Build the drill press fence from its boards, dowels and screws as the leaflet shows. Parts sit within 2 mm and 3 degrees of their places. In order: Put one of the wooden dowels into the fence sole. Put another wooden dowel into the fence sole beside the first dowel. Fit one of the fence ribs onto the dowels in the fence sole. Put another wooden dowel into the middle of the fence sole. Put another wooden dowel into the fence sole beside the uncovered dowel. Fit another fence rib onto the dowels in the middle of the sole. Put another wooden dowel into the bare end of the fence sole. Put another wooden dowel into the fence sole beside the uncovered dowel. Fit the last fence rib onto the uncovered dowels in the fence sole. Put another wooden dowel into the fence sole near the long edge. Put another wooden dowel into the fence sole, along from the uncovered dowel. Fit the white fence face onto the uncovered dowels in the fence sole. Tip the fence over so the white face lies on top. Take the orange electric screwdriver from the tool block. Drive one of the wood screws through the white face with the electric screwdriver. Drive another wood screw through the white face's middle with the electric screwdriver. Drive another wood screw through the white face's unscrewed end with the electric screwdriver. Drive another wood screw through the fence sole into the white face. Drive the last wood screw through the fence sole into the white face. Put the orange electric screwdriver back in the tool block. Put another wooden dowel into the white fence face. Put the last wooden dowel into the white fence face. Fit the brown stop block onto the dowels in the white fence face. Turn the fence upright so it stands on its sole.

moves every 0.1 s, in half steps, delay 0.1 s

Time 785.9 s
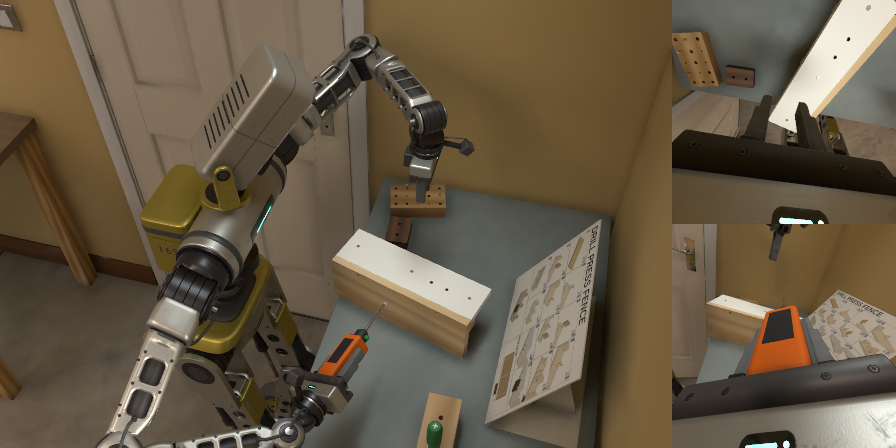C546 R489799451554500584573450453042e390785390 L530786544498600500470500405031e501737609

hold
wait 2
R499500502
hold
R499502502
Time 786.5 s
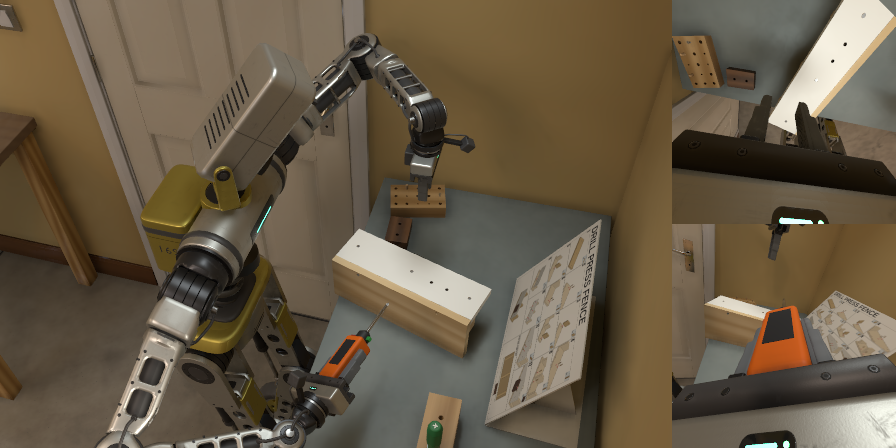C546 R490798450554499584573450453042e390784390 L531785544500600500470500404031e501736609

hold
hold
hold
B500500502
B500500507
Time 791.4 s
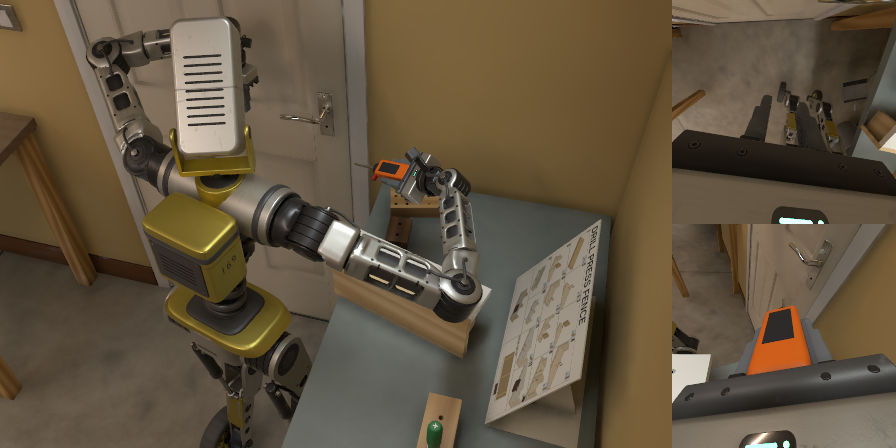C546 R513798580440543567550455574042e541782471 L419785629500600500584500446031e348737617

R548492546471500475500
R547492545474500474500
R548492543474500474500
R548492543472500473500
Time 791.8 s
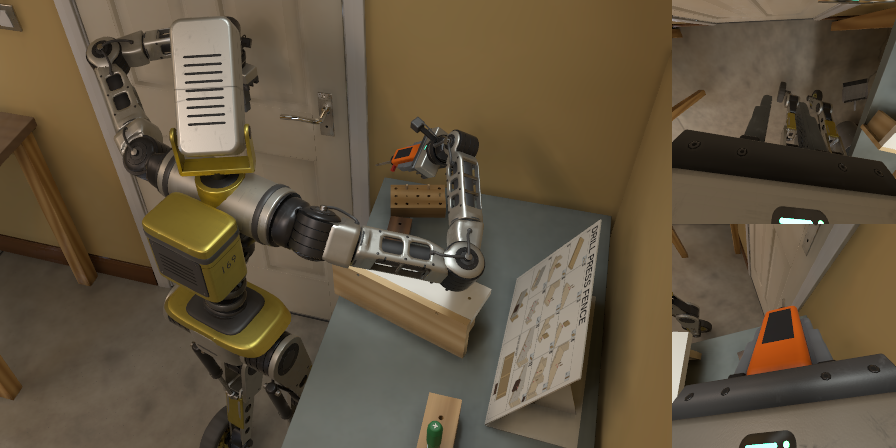C546 R524797589450567555542463583042e544782491 L419785629500600500584500446031e348737617

R550494544472500473500
R550496544474500474500
R548496543474500474500
R549498542474500474500
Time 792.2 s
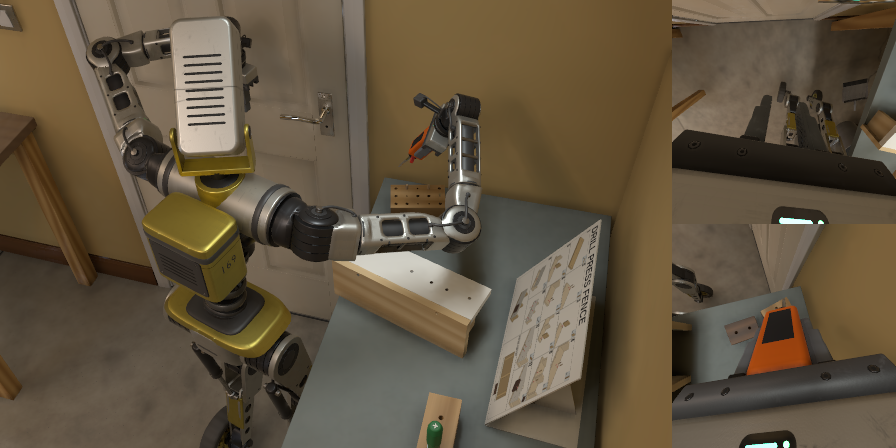C546 R536797600466587536535476590042e543773516 L419785629500600500584500446031e348737617

R549504542472500473500
R549512542472500473500
R537528531472500473500
R524546514474498474500
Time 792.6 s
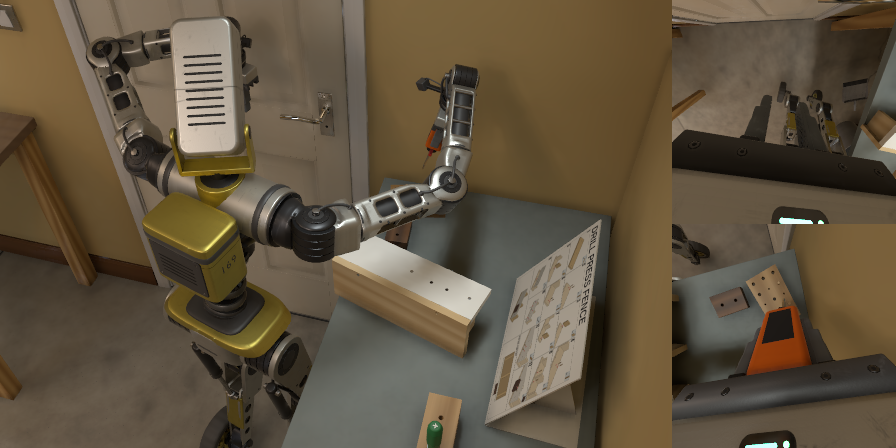C546 R545798608482596519532488594042e537766530 L419785629500600500584500446031e348737617

R513550502479498478500
R508542499483498483500
R504524498490500490500
hold
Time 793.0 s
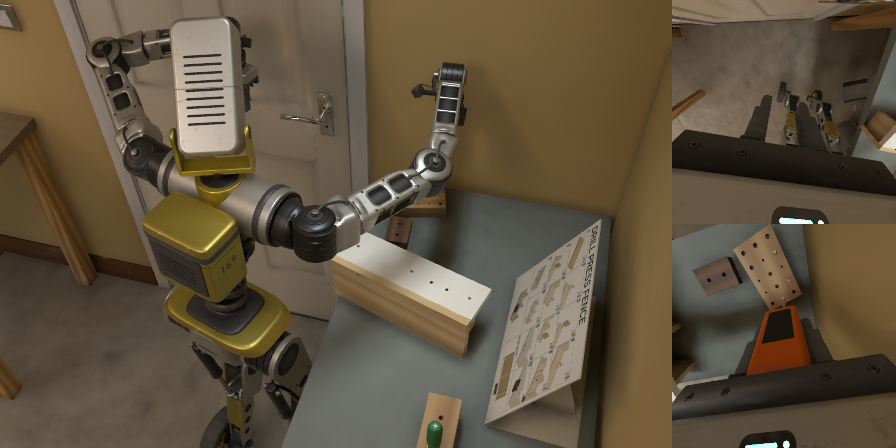C546 R549808609499600501530500595042e531765540 L419785629500600500584500446031e348737617

hold
R498498499500500500500
hold
R500504500
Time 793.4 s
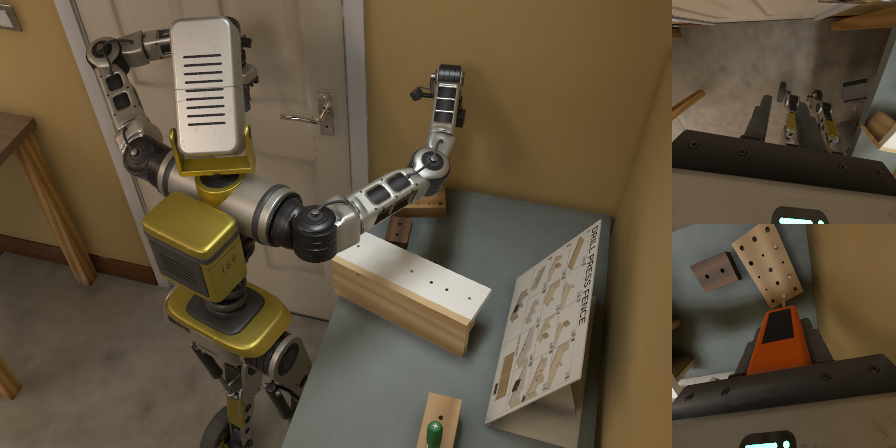C546 R549809609499600500531500595042e531765540 L419785629500600500584500446031e348737617

R500518500
R500526500
R500524500
R500512500
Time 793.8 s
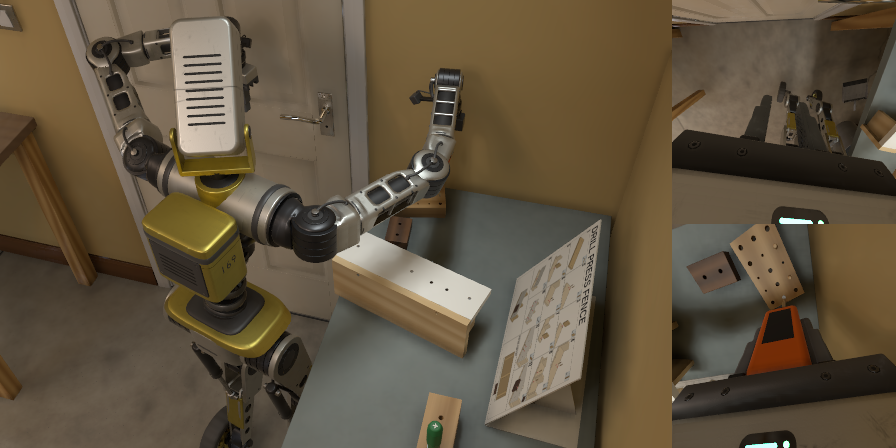C546 R549813609499600500531500595042e531767540 L419785629500600500584500446031e348737617

R500504500
hold
hold
R498498499
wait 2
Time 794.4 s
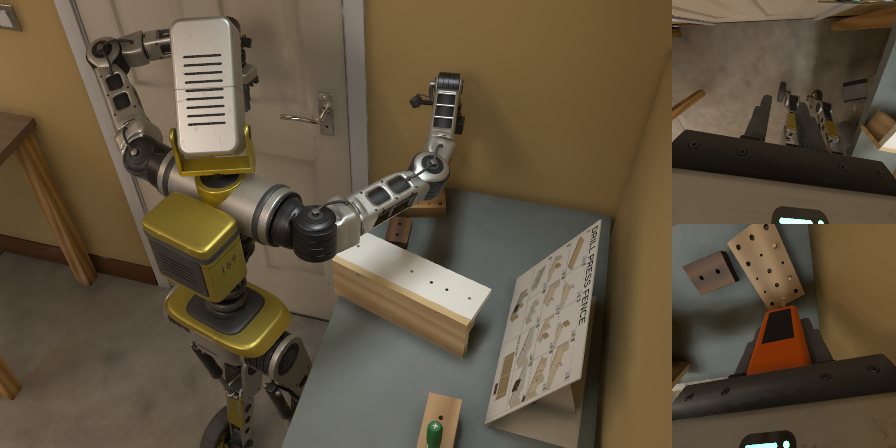C546 R549814609499600500530500595042e531767540 L419785629500600500584500446031e348737617

R501500498
hold
R500502500
R500504500
R498506499
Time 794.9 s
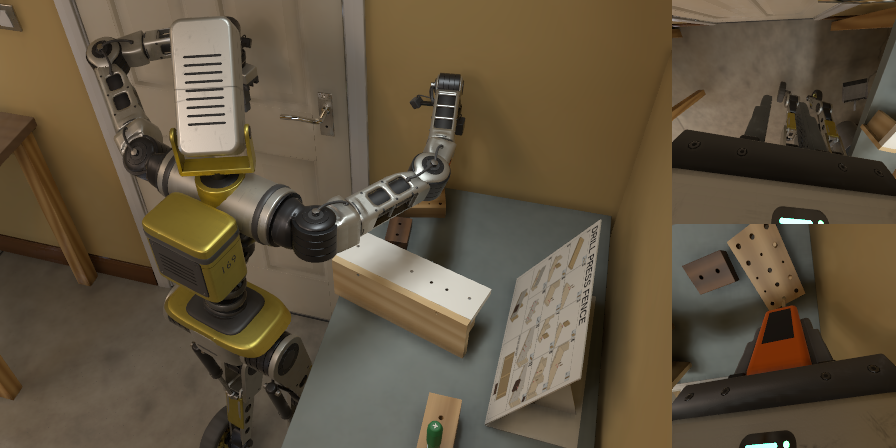C546 R549815609499600500531500595042e531768539 L419785629500600500584500446031e348737617

R500508500
R500514500
R500518500498500499500
hold
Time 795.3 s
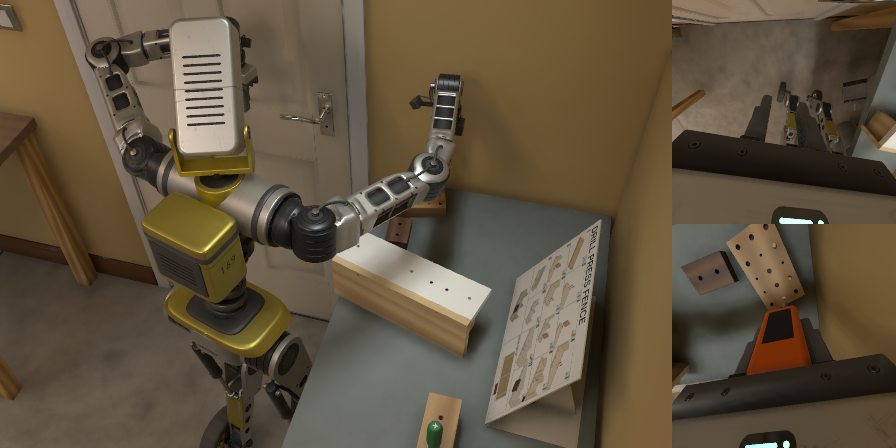C546 R549815609499600501530500595042e531768539 L419785628500600500584500446031e348737617

R501512498
R501504498
R501494498
R501484498
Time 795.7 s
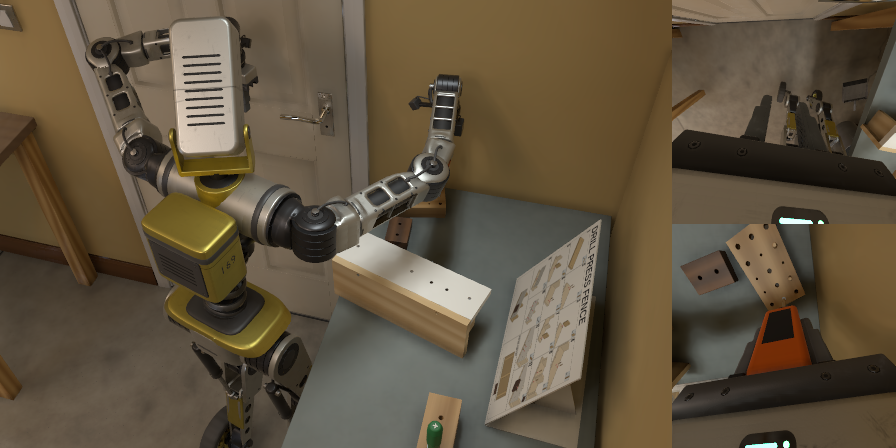C546 R549816609500600500530500595042e531768539 L419785629500600500584500446031e348737617

R500472500
R500464500
R499462502
R499458502
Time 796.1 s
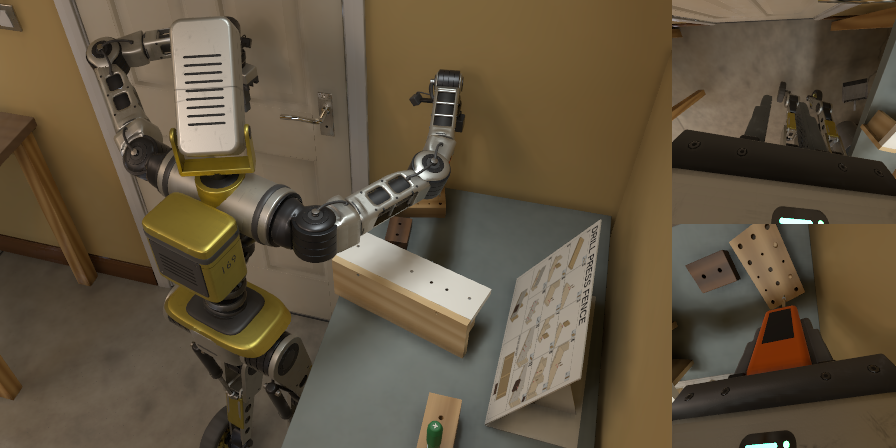C546 R549811609500600500531500595042e531766540 L419785629500600500584500446031e348737617

R500462500
R501476498
hold
hold
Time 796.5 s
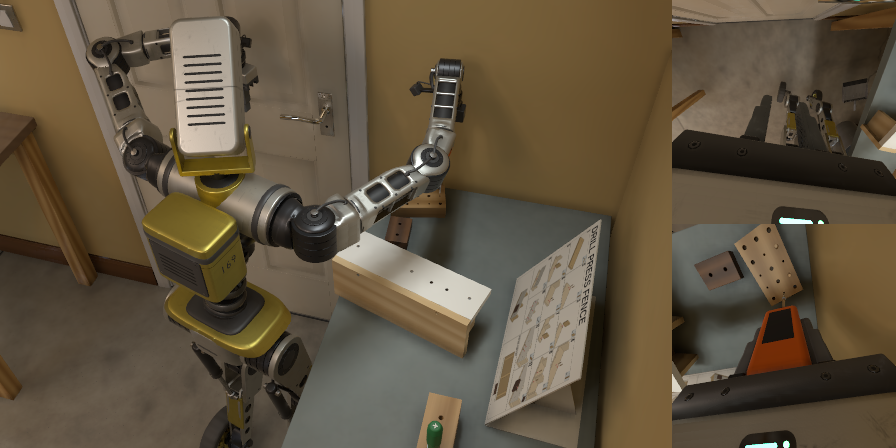C546 R549804609500600500530500595042e531762540 L419785629500600500584500446031e348737617

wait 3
R500496500
hold
hold
R500498500
hold
R500494500
R500480500
R500464500
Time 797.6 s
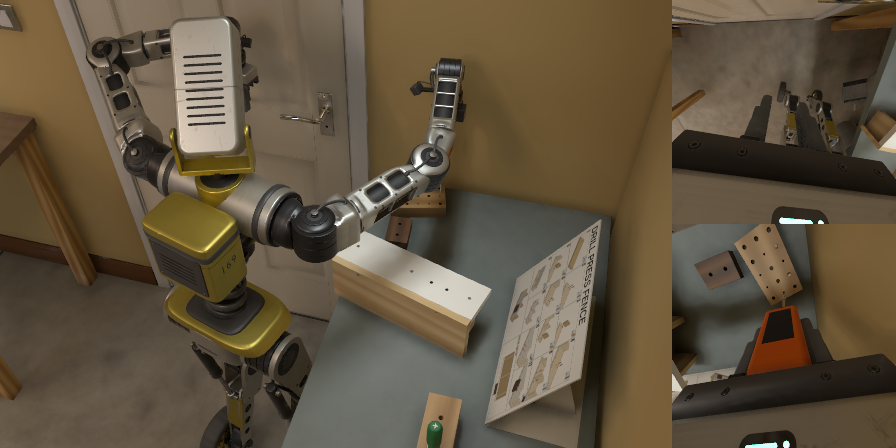C546 R549804609500600500531500595042e531761540 L419785629500600500584500446031e348737617

R498456499
R498452499
R499438502
R499428502
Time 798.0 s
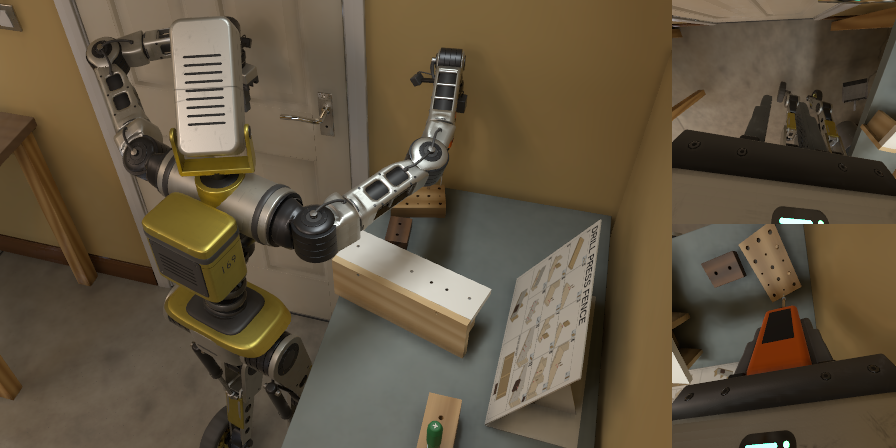C546 R549796609500600500531500595042e530758541 L419785629500600500584500446031e348737617

R498436499
R498456499
R501478498
hold
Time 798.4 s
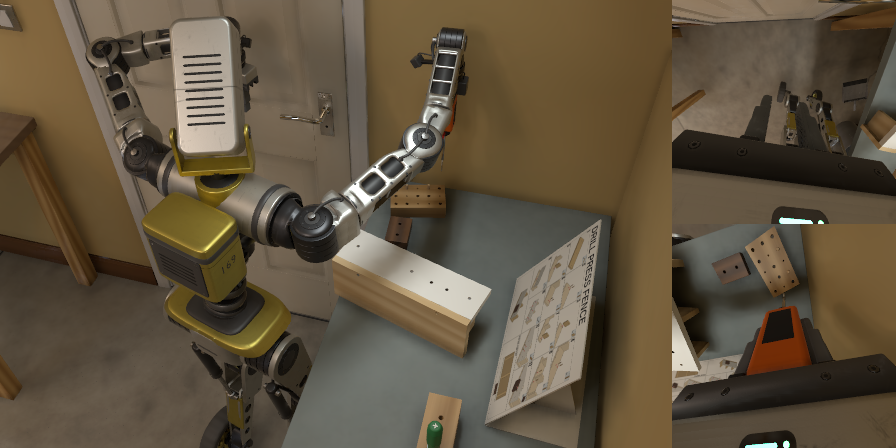C546 R549783609500600500530500595042e527750544 L419785629500600500584500446031e348737617

hold
hold
B500500497
B500500491
B500500483
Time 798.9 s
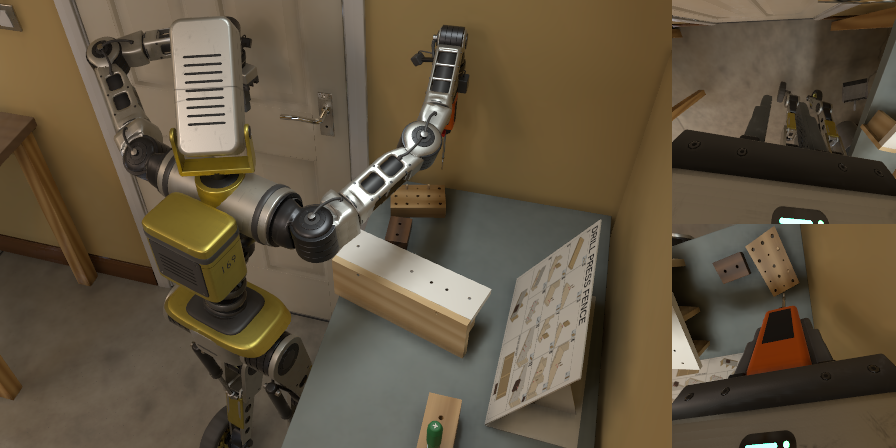C546 R550783608500600500531500595042e527750544 L419785629500600500584500446031e349737617

B500500475
B500500467
R501498498 L501500498 B500500459
B500500452
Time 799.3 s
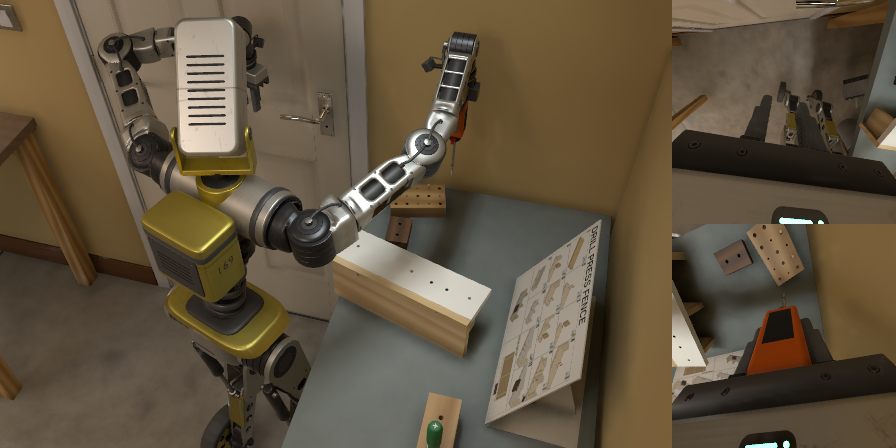C546 R556783599500600500537500593042e529750536 L427785628500600500580500440031e356737622

L503500500 B500500446
R500498497 B500500440
B500500434
B500500429
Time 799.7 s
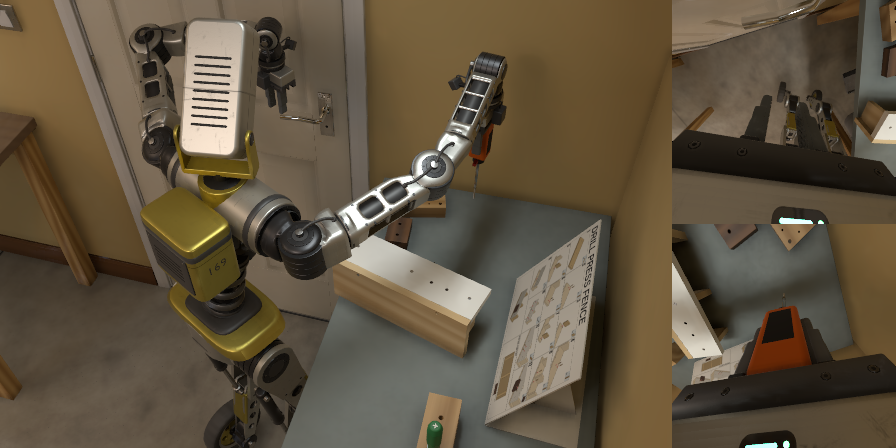C546 R568783576500600500551500586042e531750518 L446785626500600500570500428031e375736630

B500500425
B500500422
B500500419
B500500417
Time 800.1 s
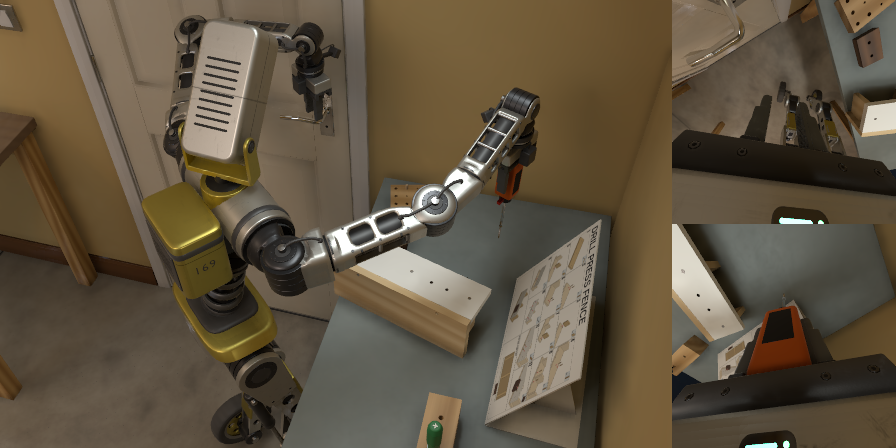C546 R579783537500600500571500570042e528750486 L473785615499600500549500413031e409736638

R500498497 B500500416
B500500416
B500500416
B500500418
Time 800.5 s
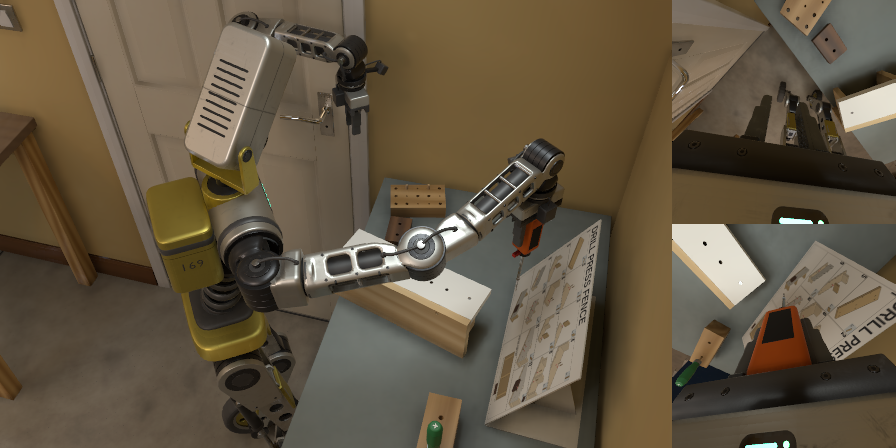C546 R581783501500600500585500553042e521750466 L494785601499600500529500404031e433736638

B500500420
R499496502 B500500423
B500500426
B500500430
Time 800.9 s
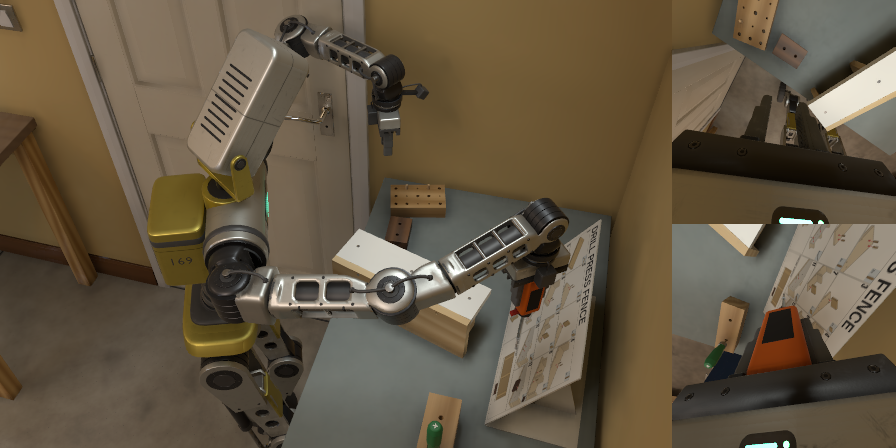C546 R572783459500600500596500528042e503750438 L515785578499600500503500400031e469736628

B500500435
B500500441
B500500448
R500498503 B500500455
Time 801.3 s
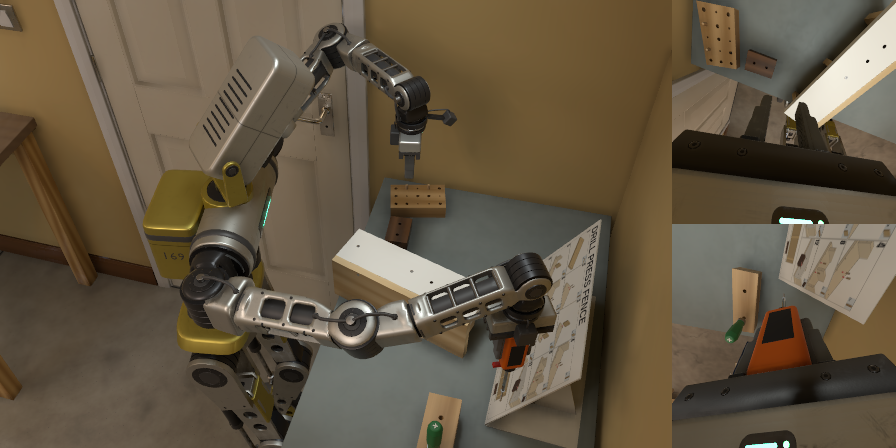C546 R560783434500600500599500512042e492750427 L525785561499600500486500401031e485736620

L499500502 B500500462
B500500469
B500500476
B500500485
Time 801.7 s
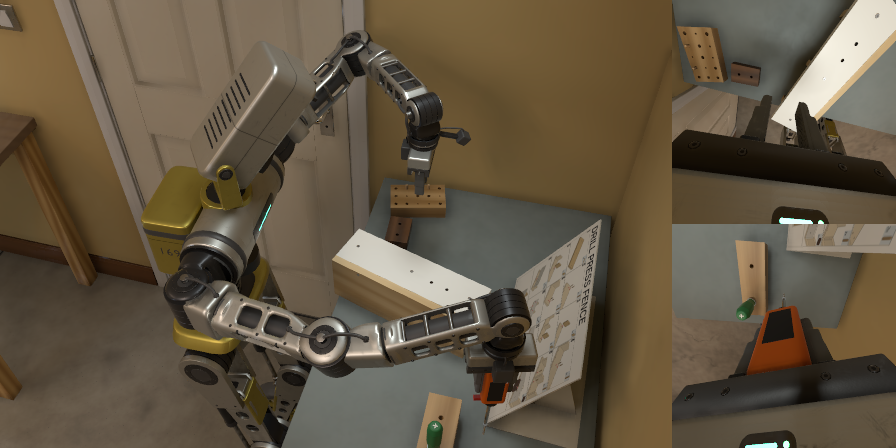C546 R550783418500600500600500500042e481750419 L530785548499600500474500403031e497737612

R502496504 L498500503 B500500493
hold
R500498503 L500500503
hold
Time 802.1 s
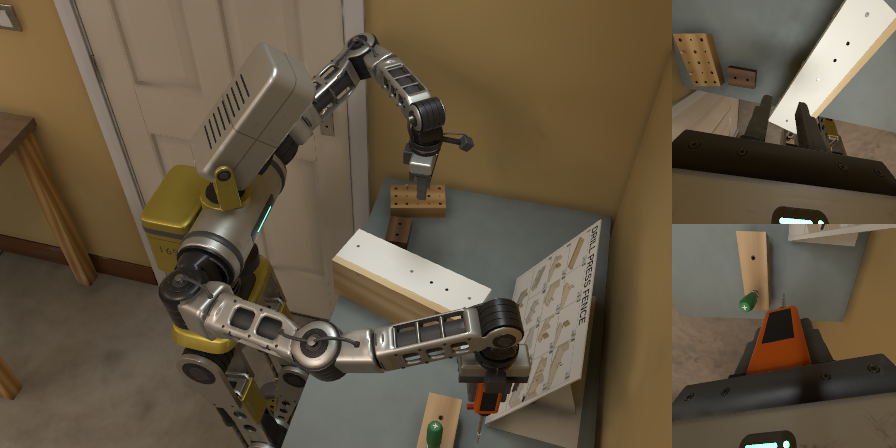C546 R548783415500600500600500497042e479750418 L530785545500600500472500404031e500737610

hold
hold
hold
L513516499497502500500
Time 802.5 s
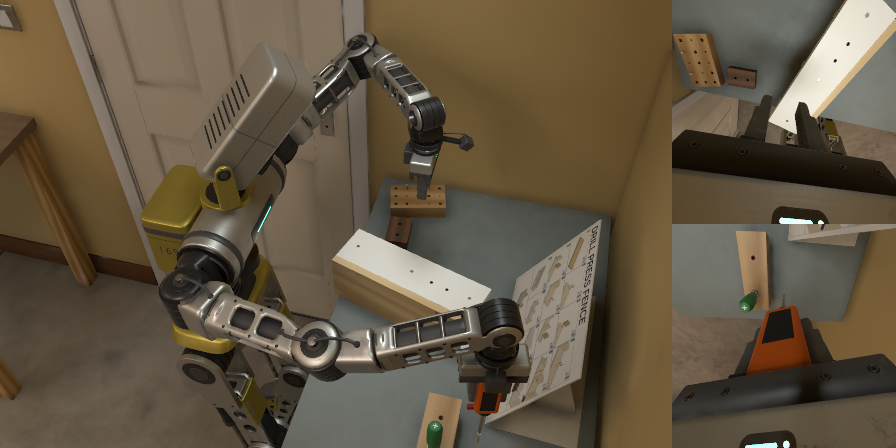C546 R548783414500600500600500497042e479750418 L531785545500600500472500404031e500737610

L528532495493506503500
L546552493489510505500
L558566490487512505491
L564572489487512505500
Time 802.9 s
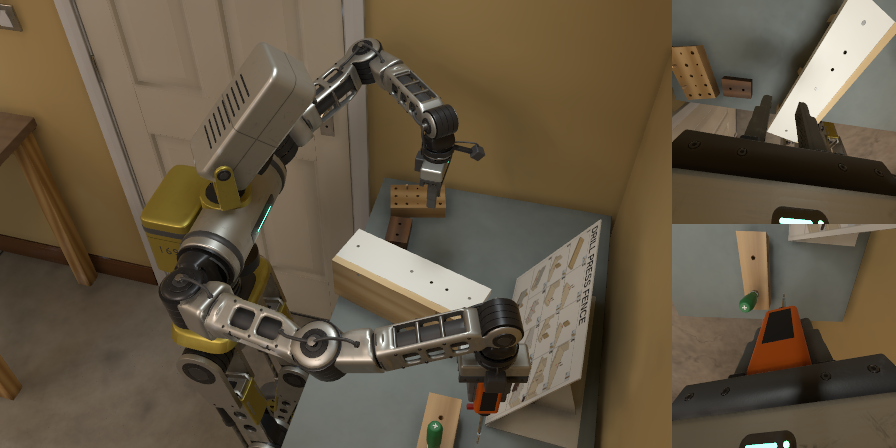C546 R548783414500600500600500497042e479750418 L538793544497600495467494406030e502740609

L564572489485512507488
L564574489484514506500
L562574487485514504491
L560574484485512504500
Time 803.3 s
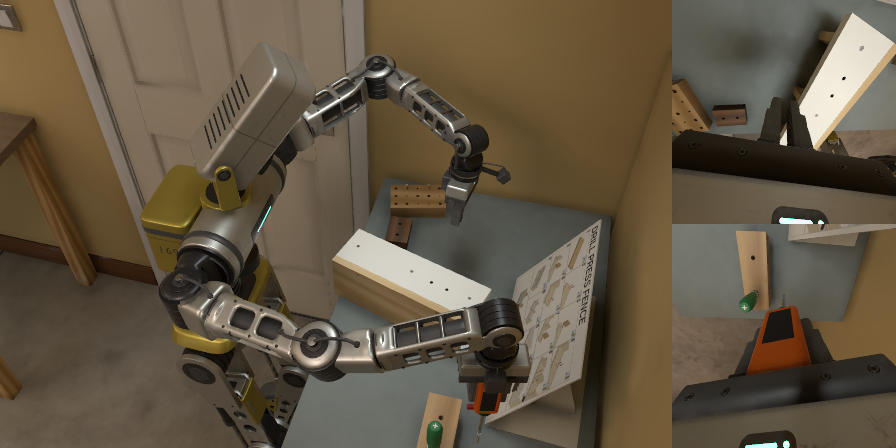C546 R548783414500600500600500497042e479750418 L551809542491598485459482411000e508747604

L553574476485512504500e532536454
L531572459485514504500
L507562444487512505500
L489542446488510504500
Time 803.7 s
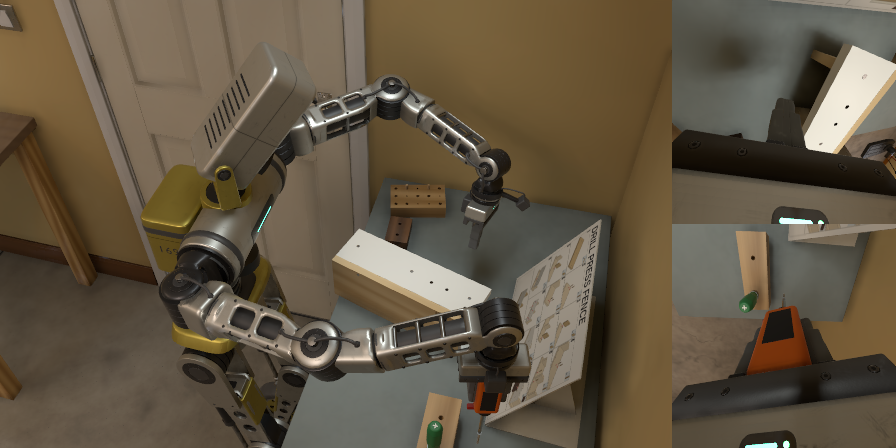C546 R548783414500600500600500497042e479750418 L560825535484596476451471418000e514755595

L481522457491508503500
L483508476
hold
L500500500
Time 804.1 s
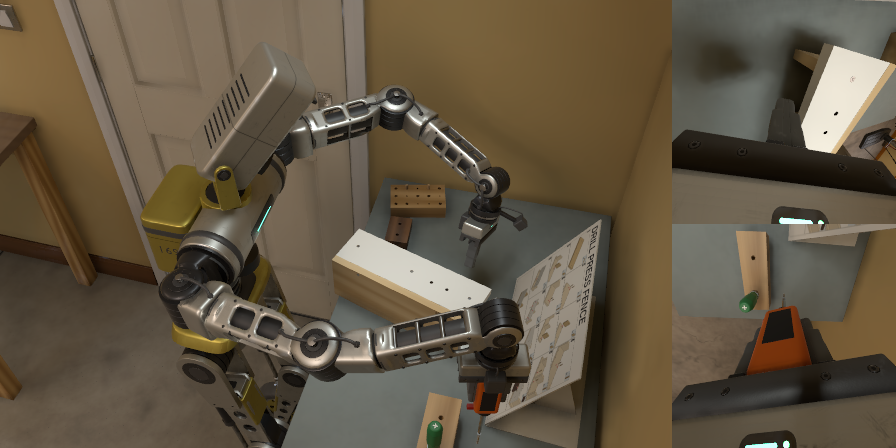C546 R548783414500600500600500497042e479750418 L557829527481594472448466421000e516760590

hold
R499498502
R484498509506500495500
R467498519514500490500
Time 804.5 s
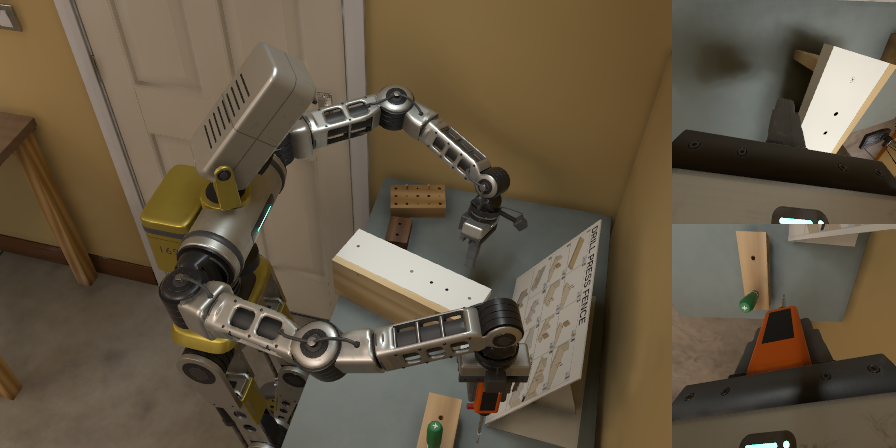C546 R547783415500600501600500497042e479750418 L557829527481594471449466421000e516760590

R447496527522502486500
R436496536529502483500e425544416
R428496540531500483500
R423496541533500481500
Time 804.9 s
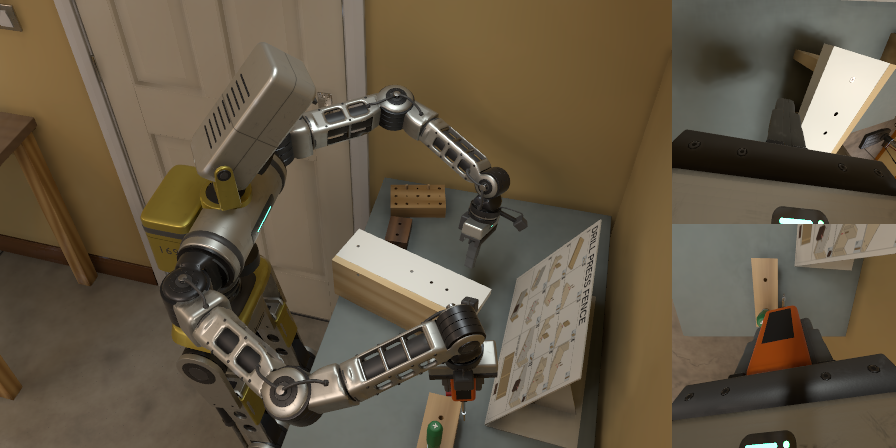C546 R536783421512598517599489495042e467758402 L557829527481594471449466421000e516760590

R421496543534500480500
R423500544534500480500
R430518541535500481500
R438538537535500481500
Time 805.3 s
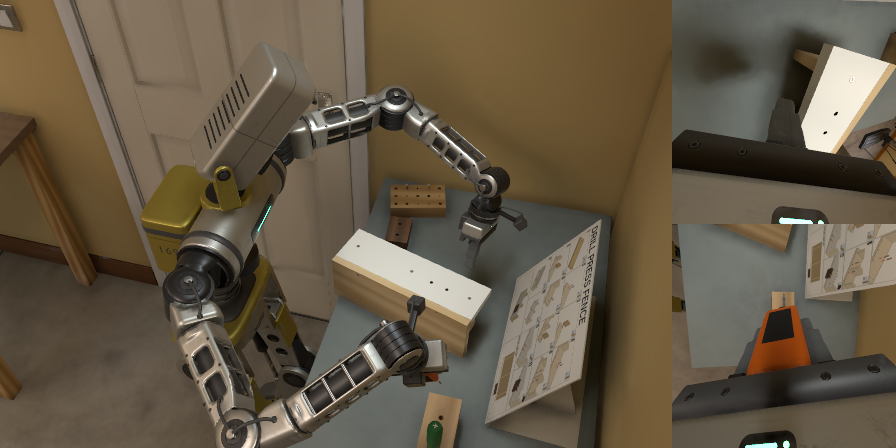C546 R518784431528586542596474490042e443770387 L557829527481594471449466421000e516760590

R448554529534500480500
R457562526534500480500
R465568522534502480500
R473572518532502479500
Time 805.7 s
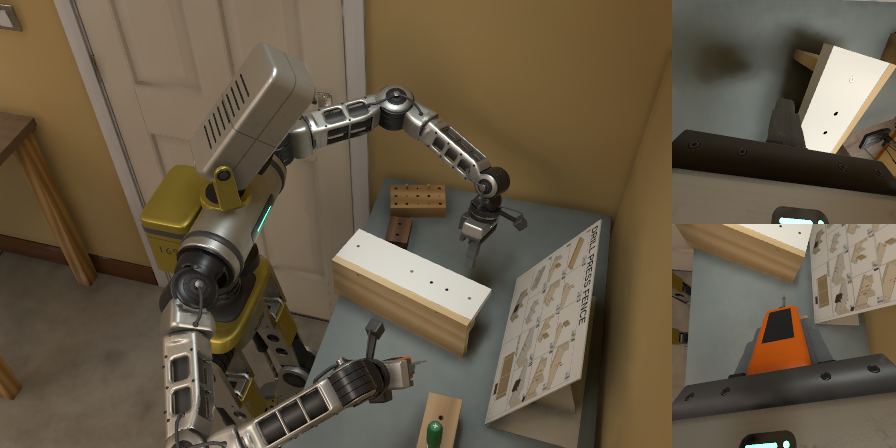C546 R510796437538571559592464483042e425775383 L557829527481594471449466421000e516760590

R477574516532500479500
R481576513534500480500
R484576513533502481500
R485576514531502480500
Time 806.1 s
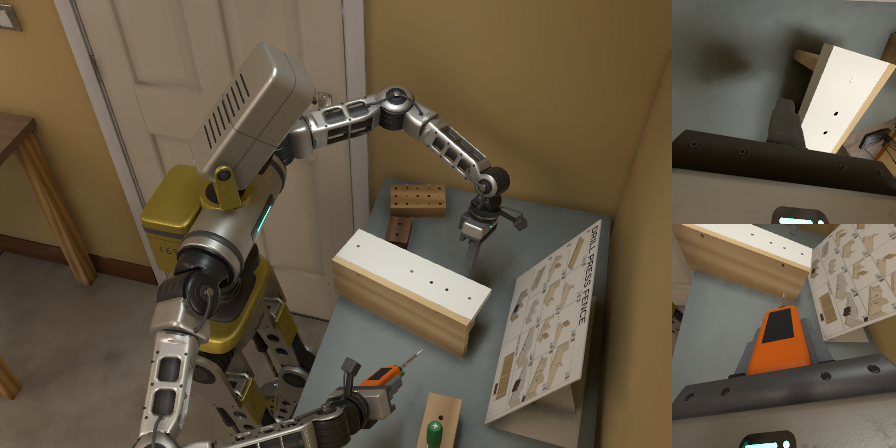C546 R505812440548548573586456473042e410777384 L557829527481594471449466421000e516760590

R488574521530500477500e486560520
R493572524532500479500e494578530
R505558538531500480500
R519538553531500480500
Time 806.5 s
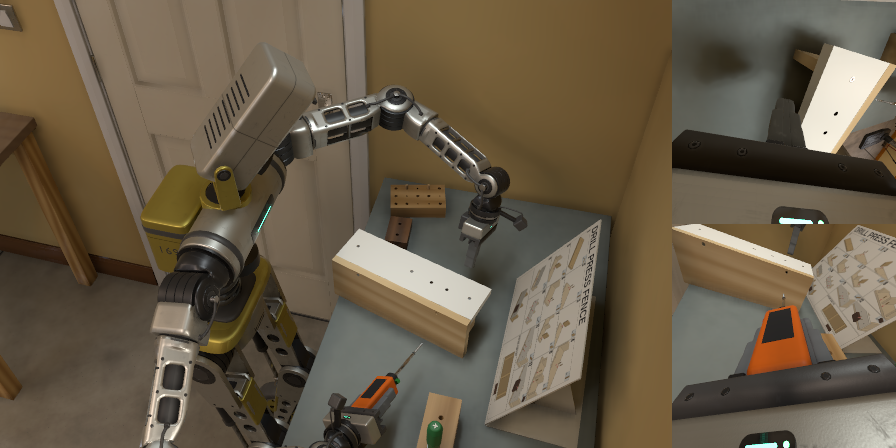C546 R503828445554522581578452461042e406789388 L557829527481594472449466421000e516760590

R527516556525502481500
R525502544519502487500
R516496526510500492500
hold
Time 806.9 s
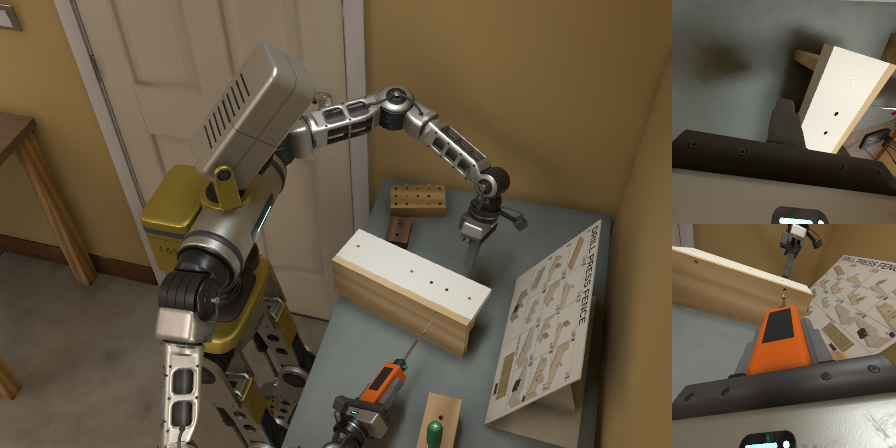C546 R509831455556501583572450452042e410807398 L557829527481594472449466421000e516760590

hold
hold
R508498510503500500500 L494504491
R515498518 L490508483500502500500
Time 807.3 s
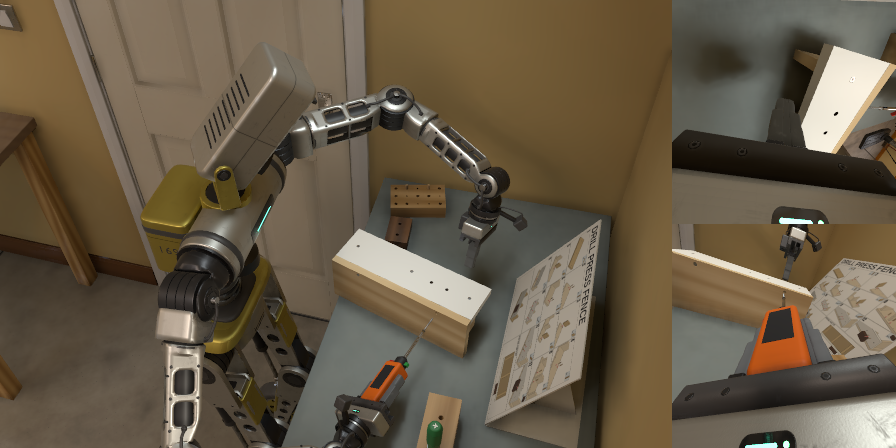C546 R509831456556500583572450452042e411808399 L557829527481594472449466421000e516760590

R513498516 L488510482
R509500511 L490510483498502499500
R505498511 L490506483
R506498509 L492502487
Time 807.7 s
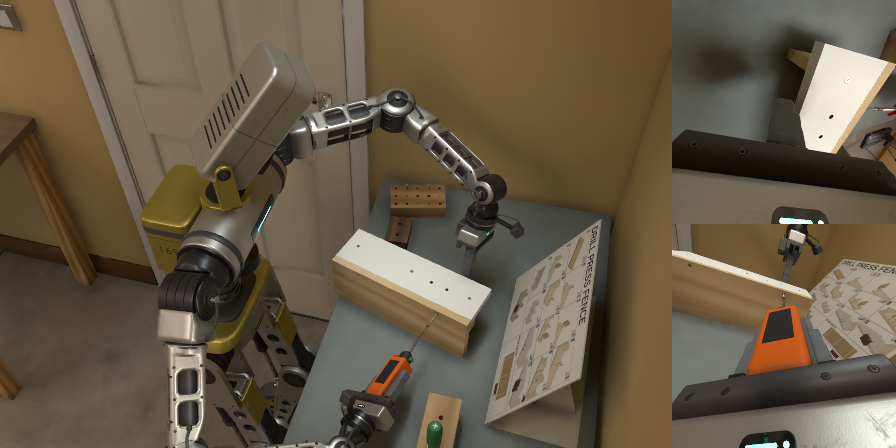C546 R512831459556499583572450451042e413810401 L555831523481594471447466422000e517761589

R506498512
R508500513
R510500514
R510500514
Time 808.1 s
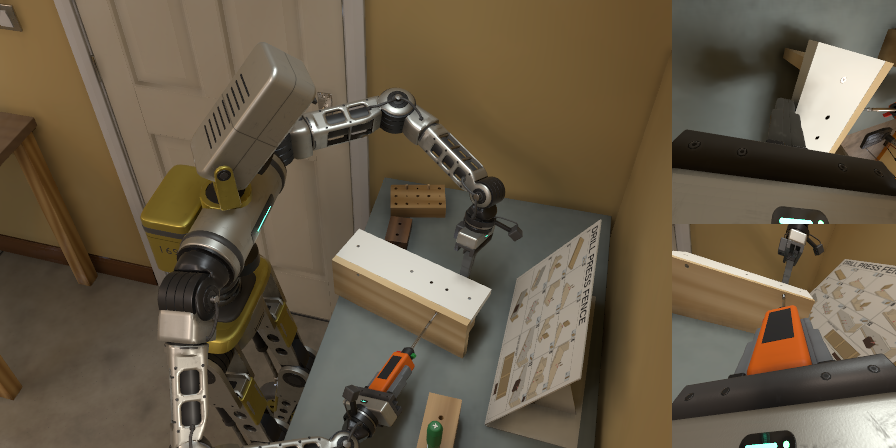C546 R513831461556499583572450451042e414811401 L554831522481594471447466422000e517761589

R508500513501500498500
R506500512 L498500499
R508498513 L496500495
R510498517 L490500486
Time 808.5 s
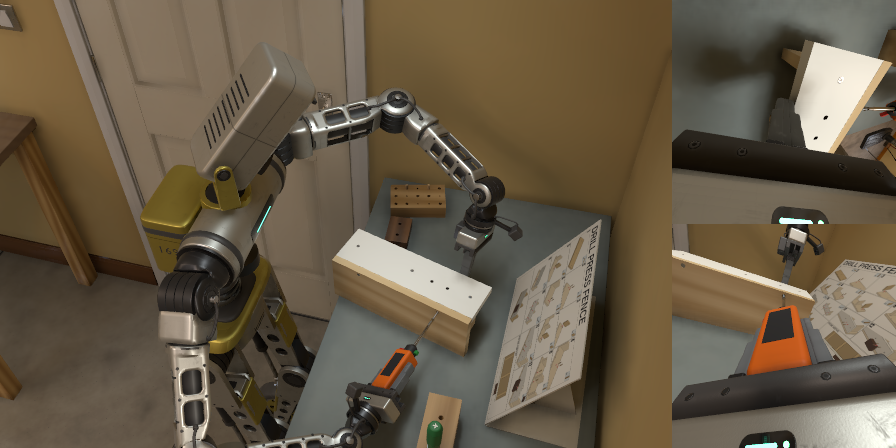C546 R515831463556499583571450451042e416812403 L554831522482594472447466422000e517761589

R511498520 L484500477
R511496522 L480500469
R510496524 L479500468
R512496525
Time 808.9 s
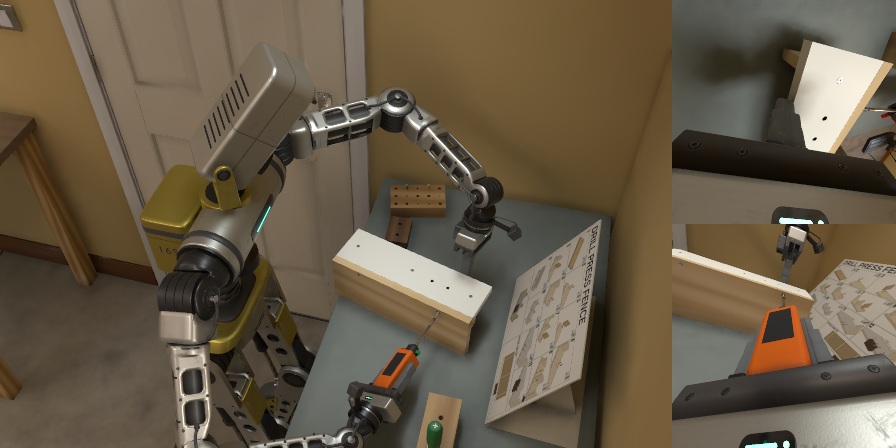C546 R515832463556499583571450451042e417813403 L554831522484595474448469420000e517760589

R512496525
hold
R512496525
hold
